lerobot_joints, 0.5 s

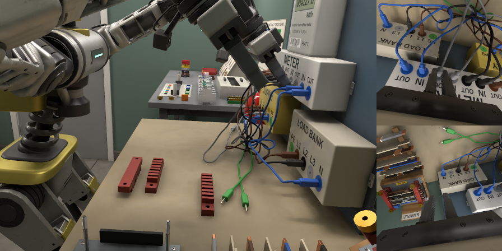R joints 142 77 -110 123 86 -84 49, 431 -332 267, 64 -5 -76, 8 100 0, 21. L joints 119 -9 -105 65 87 -71 72, 558 -115 228, 63 -5 -77, 8 100 0, 12. Torso joints 355. Base. Camera 306 -764 334, 5 95 -32, 100 -4 4
{"right_j1.pos": 142.0, "right_j2.pos": 77.3, "right_j3.pos": -109.9, "right_j4.pos": 122.8, "right_j5.pos": 85.6, "right_j6.pos": -83.9, "right_j7.pos": 48.7, "right_grip.pos": 19, "left_j1.pos": 119.4, "left_j2.pos": -8.9, "left_j3.pos": -105.2, "left_j4.pos": 64.8, "left_j5.pos": 87.4, "left_j6.pos": -70.8, "left_j7.pos": 71.5, "left_grip.pos": 11, "t1.pos": 354.7, "forward.pos": 0.0, "left.pos": 0.0, "turn_left.pos": 0.0}

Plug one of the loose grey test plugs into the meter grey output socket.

{"right_j1.pos": 141.6, "right_j2.pos": 77.0, "right_j3.pos": -110.2, "right_j4.pos": 122.2, "right_j5.pos": 85.4, "right_j6.pos": -83.5, "right_j7.pos": 48.5, "right_grip.pos": 19, "left_j1.pos": 117.0, "left_j2.pos": -10.9, "left_j3.pos": -105.3, "left_j4.pos": 57.7, "left_j5.pos": 86.9, "left_j6.pos": -70.0, "left_j7.pos": 67.0, "left_grip.pos": 0, "t1.pos": 354.7, "forward.pos": -0.4, "left.pos": 0.2, "turn_left.pos": 0.0}
